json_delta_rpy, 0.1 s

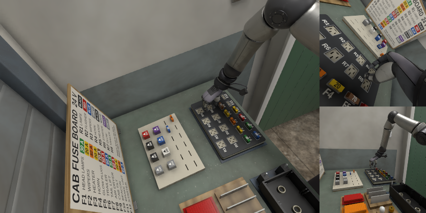R 301 -492 77, 0 1 -100, 100 -2 0, 8, tips 12 24 104, 12 55 106, 5 36 61, -8 34 55. Base. Camera 563 -60 737, -7 -64 -77, -93 33 -19

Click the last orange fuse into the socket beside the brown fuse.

{"arm": {"position": {"x": 21.9, "y": -7.7, "z": 0.3}, "rotation": {"roll": -0.2, "pitch": 0.1, "yaw": 0.3}, "grip": 0.11}}
